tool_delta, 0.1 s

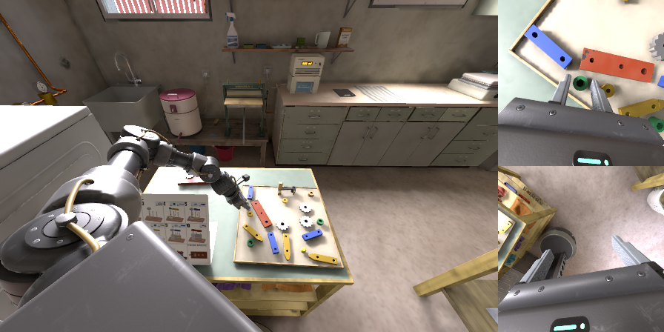R 613 345 -25, 0 100 0, 82 0 -57, 110. L -15 681 498, 43 88 18, 39 0 -92, 37. Base. Head 35 41. Camera 1510, 0 66 75, 100 0 0

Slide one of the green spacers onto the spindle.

R500500500 L500500499500500500463 B500500500
